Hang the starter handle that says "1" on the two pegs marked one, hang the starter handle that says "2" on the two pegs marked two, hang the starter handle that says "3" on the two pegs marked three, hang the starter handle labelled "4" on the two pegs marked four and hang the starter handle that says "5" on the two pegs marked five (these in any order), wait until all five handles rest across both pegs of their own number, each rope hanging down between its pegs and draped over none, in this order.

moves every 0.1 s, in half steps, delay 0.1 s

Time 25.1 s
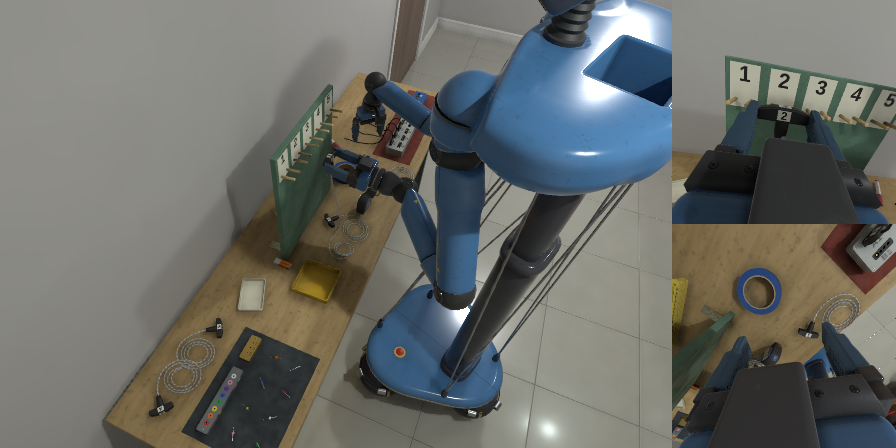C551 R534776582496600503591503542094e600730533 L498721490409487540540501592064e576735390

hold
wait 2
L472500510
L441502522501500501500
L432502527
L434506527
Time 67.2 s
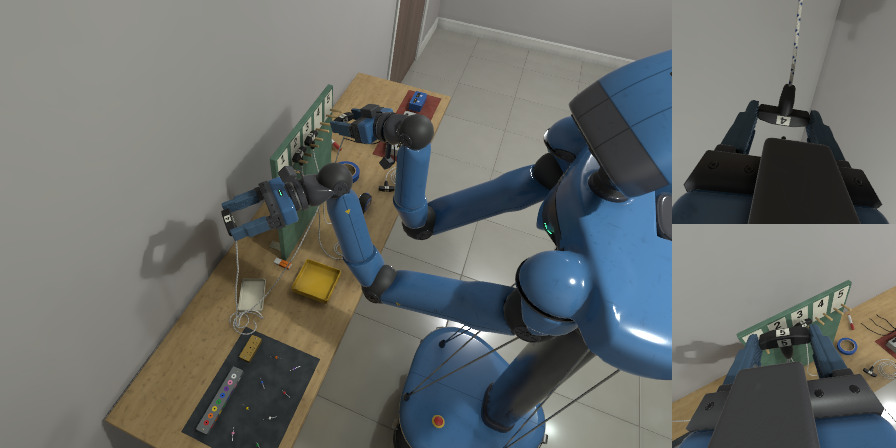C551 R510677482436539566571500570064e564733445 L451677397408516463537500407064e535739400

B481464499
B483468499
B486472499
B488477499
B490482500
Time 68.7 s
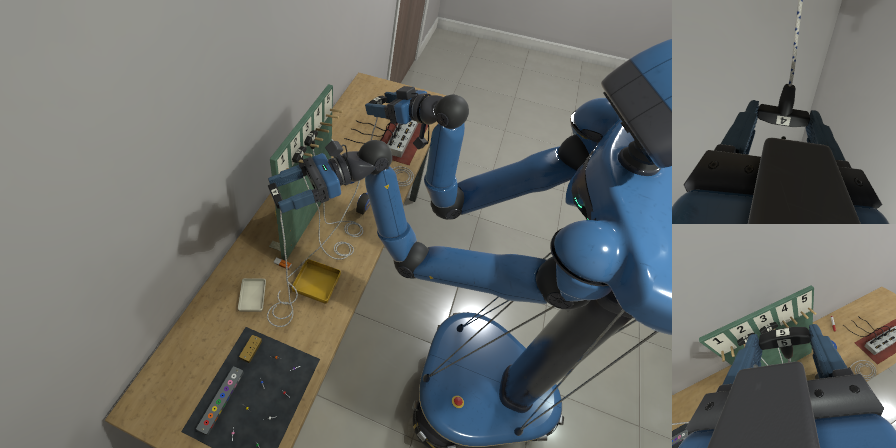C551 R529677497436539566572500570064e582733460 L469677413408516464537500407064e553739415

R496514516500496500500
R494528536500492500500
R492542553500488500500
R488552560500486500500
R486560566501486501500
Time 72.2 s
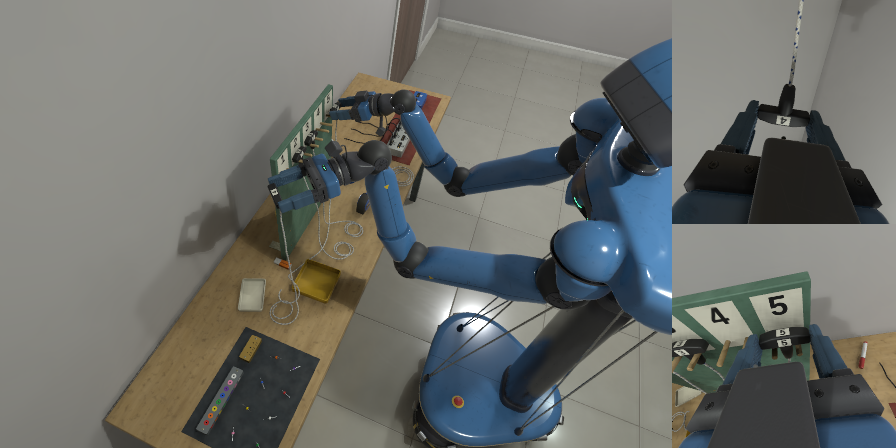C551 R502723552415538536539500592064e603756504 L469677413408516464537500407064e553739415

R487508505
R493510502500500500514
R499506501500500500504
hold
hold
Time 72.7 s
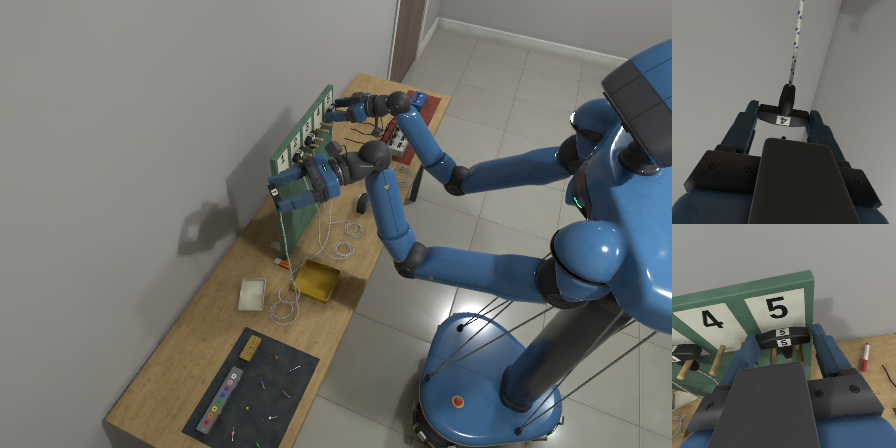C551 R500725552415538536539500592078e603755504 L469677413408516464537500407064e553739415

hold
hold
hold
hold
hold
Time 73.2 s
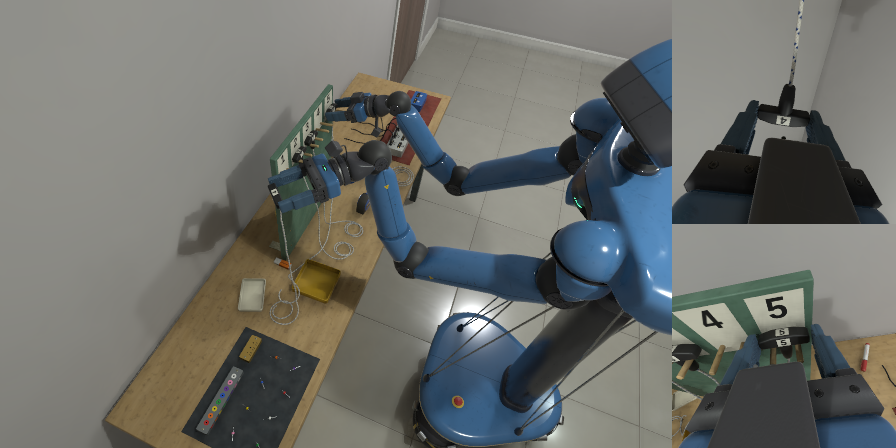C551 R500725552415538536539500592068e603755504 L469677413408516464537500407064e553739415

hold
hold
R500498497
hold
hold
hold
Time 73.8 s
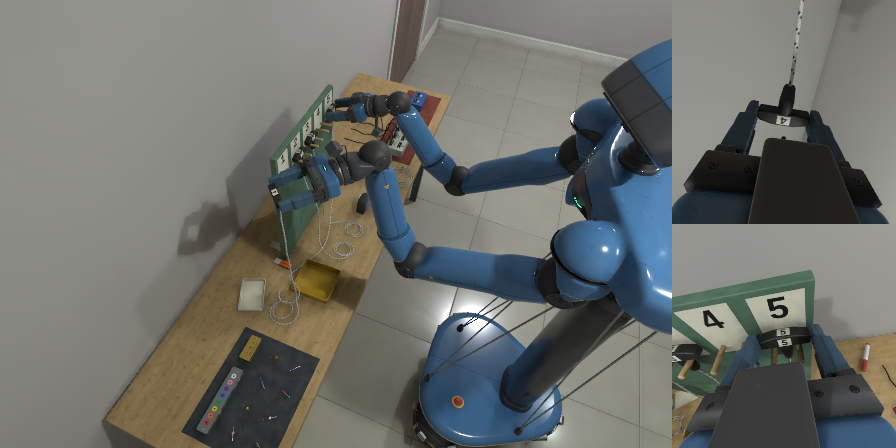C551 R500725552415538536539500592068e603755504 L469677413408516464537500407064e553739415

R515498495 L513508518500504500500
R531494488 L528518540500508500500
R543492483 L540526559500512500500
R555492482500502500500 L545530572500514500500
R569490499500506500500 L547536579499516501500
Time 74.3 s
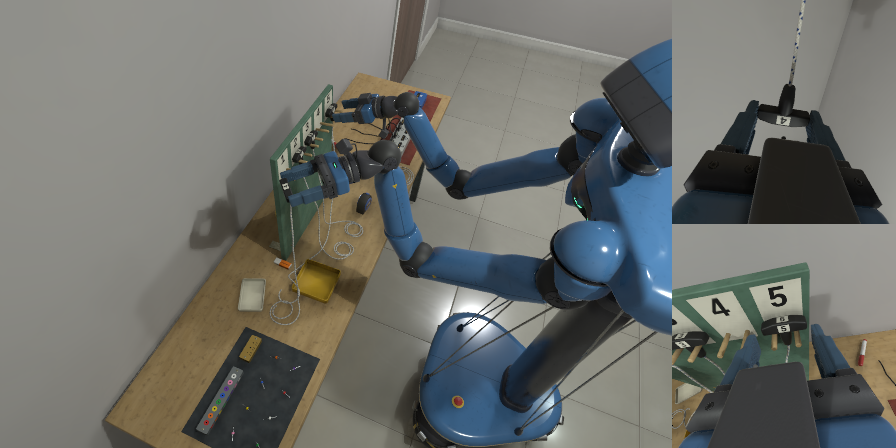C551 R509723549415538537540500592068e607760502 L477683425405516472528500404064e560745420

R580490522500510500508 L548538583501518501500
R583490549500514497500 L546538586501518501500
R580492569500518497516 L543538589500518500500
R579494579500520500500 L542540590500518500500
R581494578500520500500 L540540592500518500500
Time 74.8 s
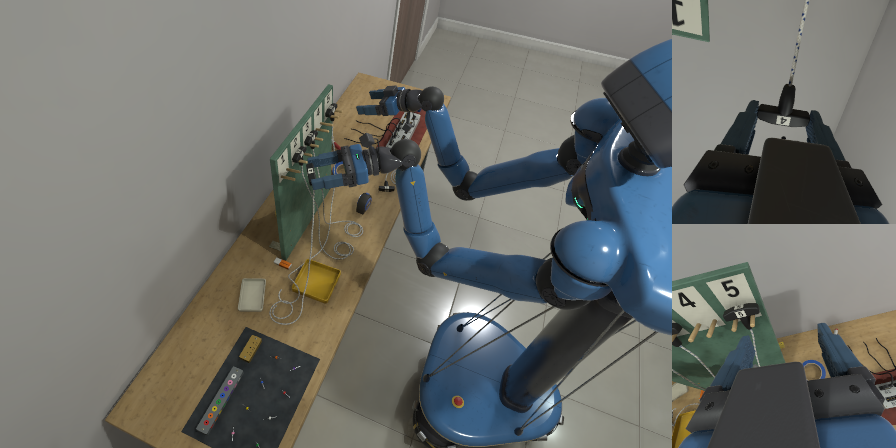C551 R531721563421538548552499585084e615764508 L489694449402515489512500401064e574754426

R579490571500520497500 L536536593500518500500
R576490562500518497500 L536536593500518500500
R564492551501516499500 L533534594499518501500
R548494539501512499500 L531532596499520501500
R526496522 L529530598500520500500
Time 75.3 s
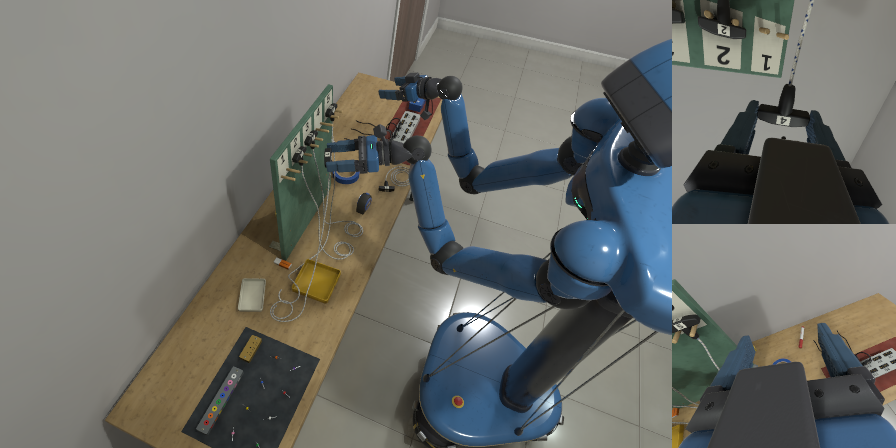C551 R549719578430539559564498577084e620764514 L498703474401514504496499400064e583757430

R507498507500502500500 L531528599500520500500
L529524601500520500500
L528520602500522500500
L528518602500522500500
L526516601500522500500
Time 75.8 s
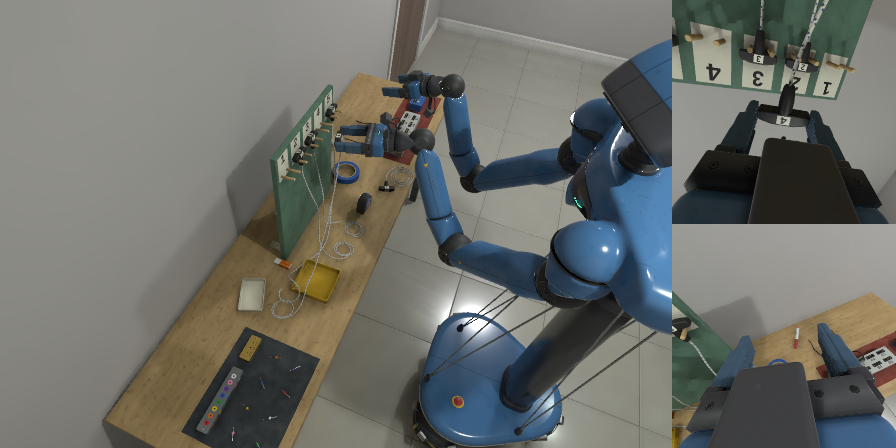C551 R550719580431539561565498576084e621764515 L506711505404514524475499403064e590754436

L524518598501522499500
L518522590501520499500
L505530568500514500500
L497532541500510500500
L496520519
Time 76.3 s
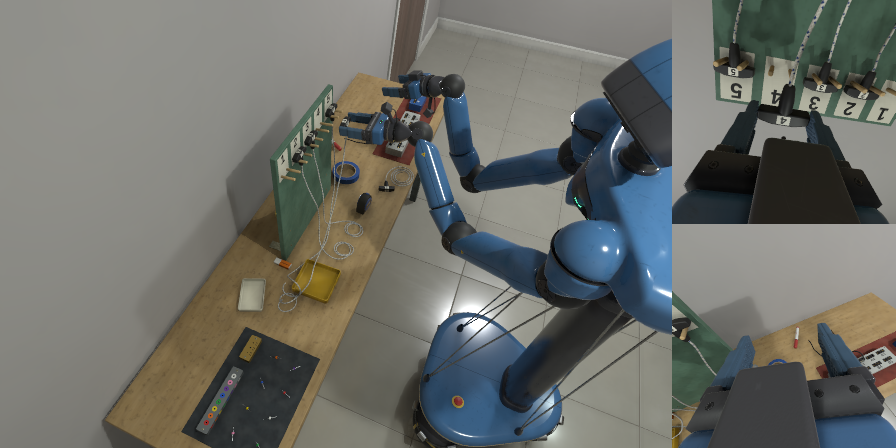C551 R551719580431539561565498576084e621764515 L509717526409515538462499408064e591750441

L497506503
hold
hold
hold
hold
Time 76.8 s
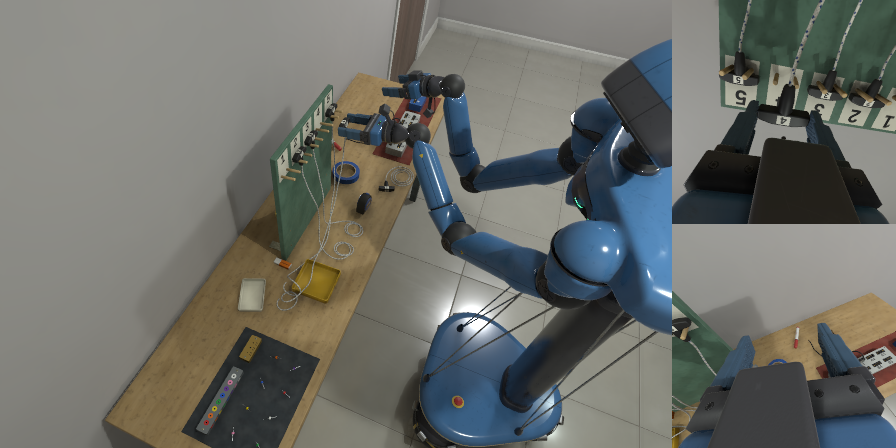C551 R551719580431539561565498576084e621764515 L509719527409515539460500408064e591750441

hold
L499498499
hold
hold
hold
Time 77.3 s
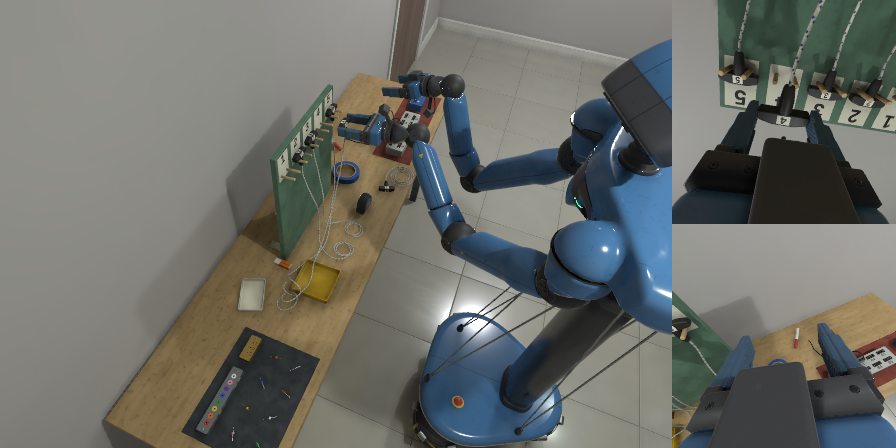C551 R550719580431539561565498576084e621764515 L509719527409515539460500408064e591750441

hold
L478506512
L456512521499502501500
L451512523
L458512519
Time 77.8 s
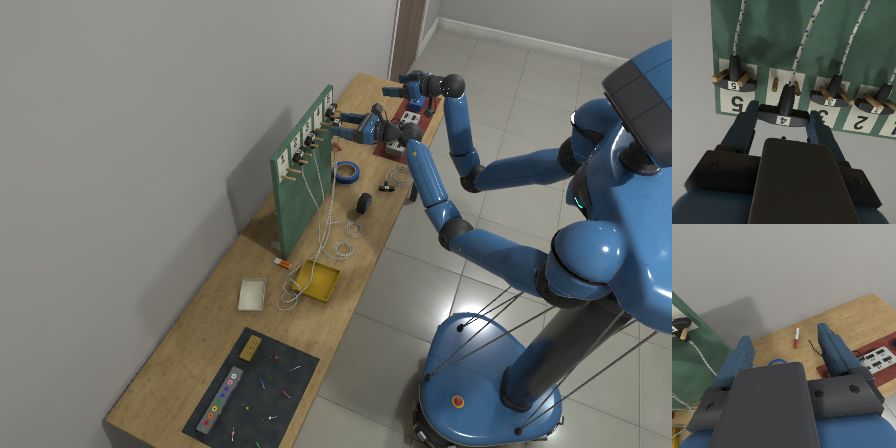C551 R551719580431539561565498576084e621764515 L501721531409515540460499408064e587745442

L469508512
L481506509
L489508506
L493510502500500500514
L497506500500500500504
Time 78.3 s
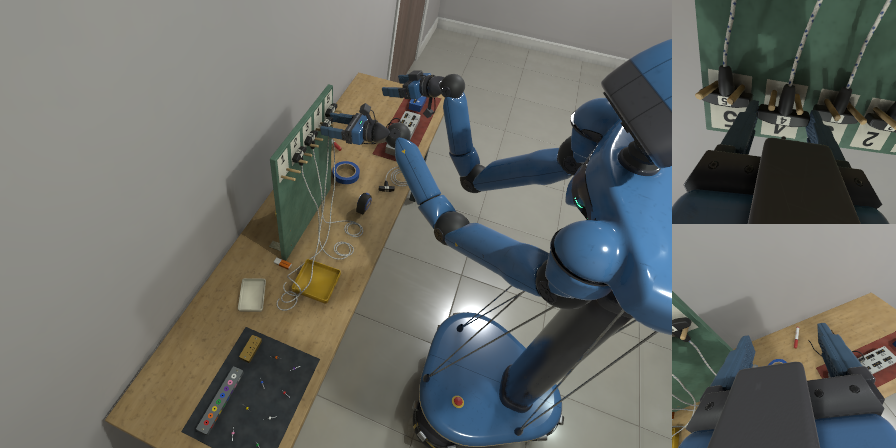C551 R551719580431539561565498576084e621764515 L496724533409515540460499409064e584742443

hold
hold
hold
hold
hold
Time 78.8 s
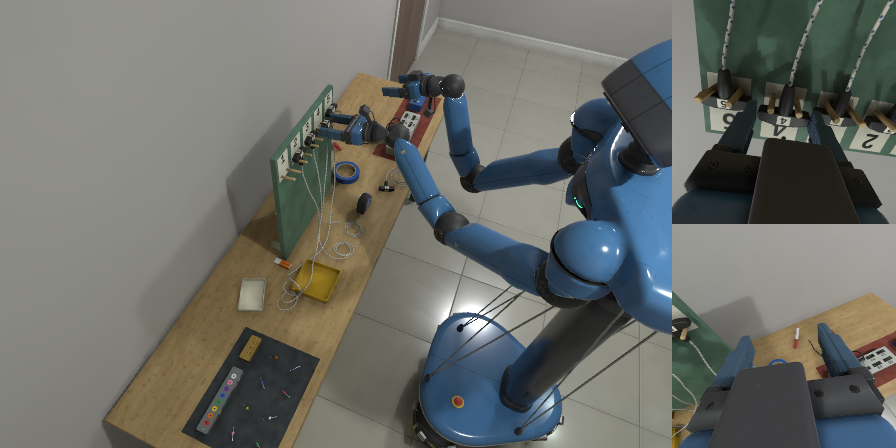C551 R550719580431539561565498576084e621764515 L496724533409515540460499409068e584742443

hold
hold
R498520493503488491500 L513496495
R498540487506476481500 L528494488
R498546487508472480500 L542494481
R499546486508472480500 L547494476501500499500
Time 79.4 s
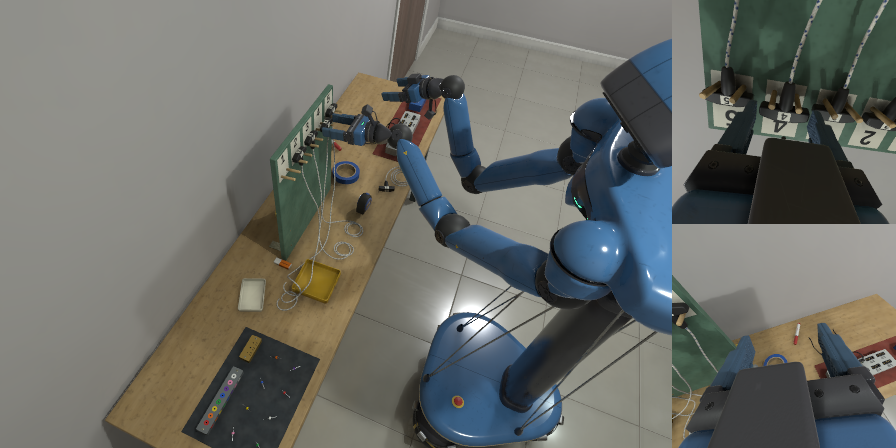C551 R550725579428544554555490583084e624766515 L500724531410515540459499409068e587746442

R499546486508472480500 L539502457508496494500
R497546486509472481500 L523512437515490490500
R497546486509472481500 L501522425521486486500
R499544486508472480500 L483528421526486483500
R499546486508472480500 L474532422529484483500
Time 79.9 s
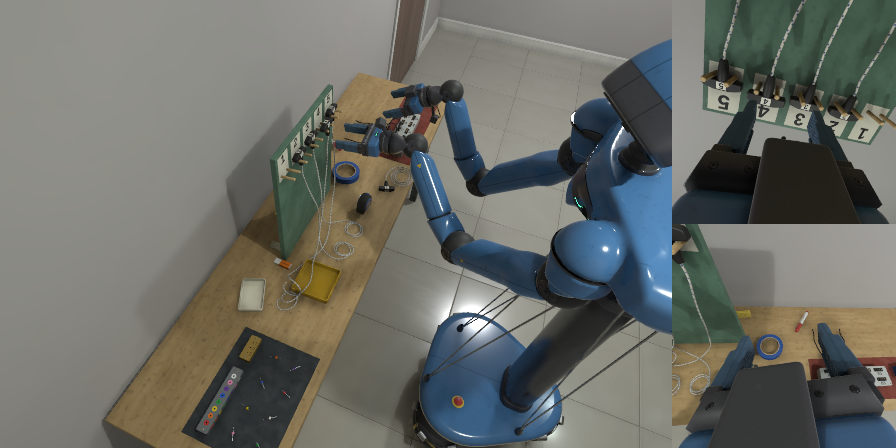C551 R550738575425554538528474593084e628768515 L506727516408518536466514407068e591758433

R499546486508472480500 L474532422528484485500
R501548487506472481500 L476530423526484483500
R501548487506472481500 L477530422526484483500
R504550487506472479500 L480530422528484485500
R504548487506472479500 L481532420528482485500
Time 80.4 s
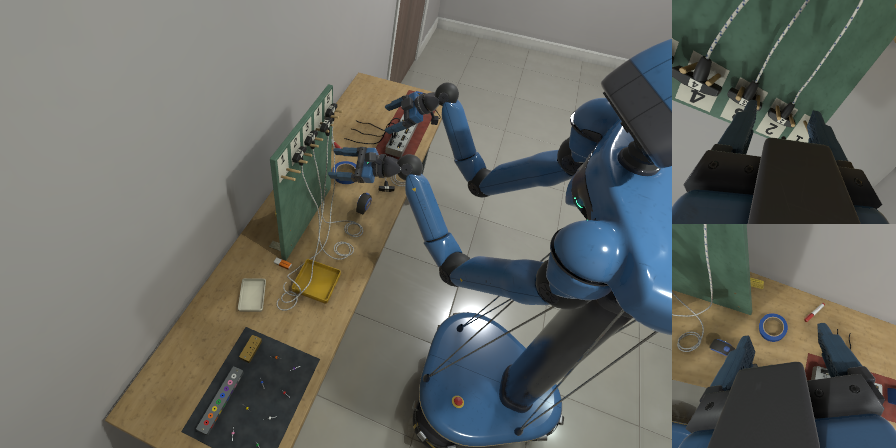C551 R549751571428566521496465594084e629768515 L500736494407524528484543411068e590768421

R502548486506472481500 L481532420528484485500
R504548487506470481500 L483532419528484485500
R504548487506472481500 L486532418528484485500
R505548488506472481500 L487532417528484485500
R505546488508472480500 L487532417526484483500
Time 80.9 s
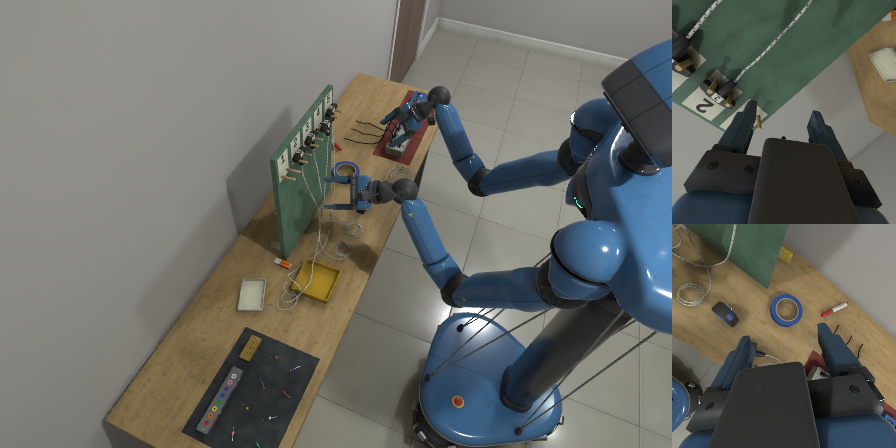C551 R550765568437578507464463585084e628768515 L495745472407531521505567426068e591775409

R502544489509472481500 L486532418526484483500
R502544489509472481500 L486532418528484485500
R504544490508472480500 L487534417528484485500
R504540490508472480500 L487534417528484485500
R505540491509472481500 L487532420528484485500
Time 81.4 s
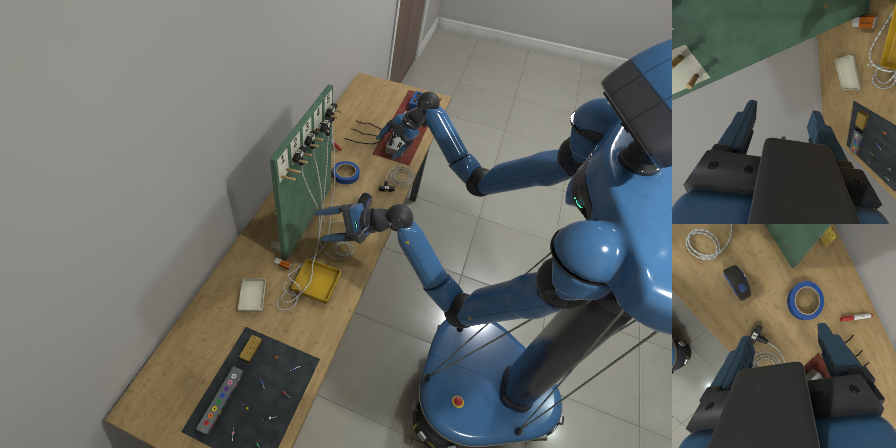C551 R551777565451587499438465570084e626767515 L492753451409538517524581446068e593779399

R505540491509472481500 L489532421526484483500
R505538491509472481500 L489532421526482483500
R504536493509472481500 L489532421526482486500
R504534493509472481500 L490530425525484488500
R505532491509472481500 L492526435522486488500
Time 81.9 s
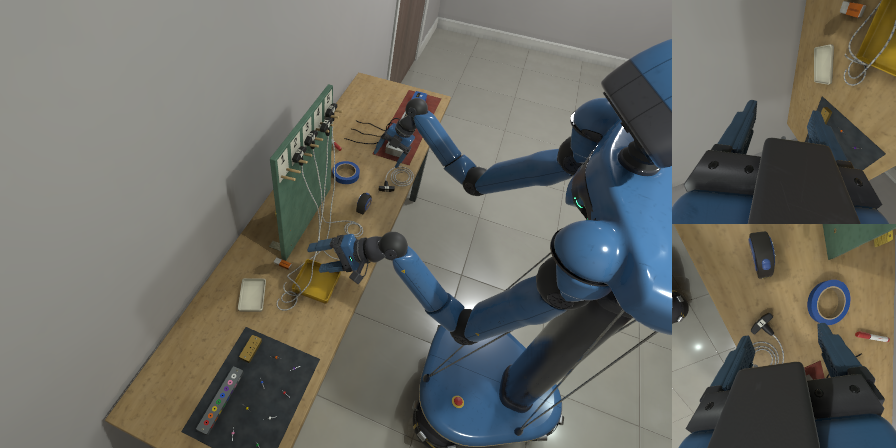C551 R553789563470595496414475544084e622765514 L489763426413548514544587477068e596783387

R505534491506472481500 L494520448518488489500
R507534493506472481500 L497512470510494495500
R507534493508472480500 L498502490
R507538493508470480500
R508542494506472481500
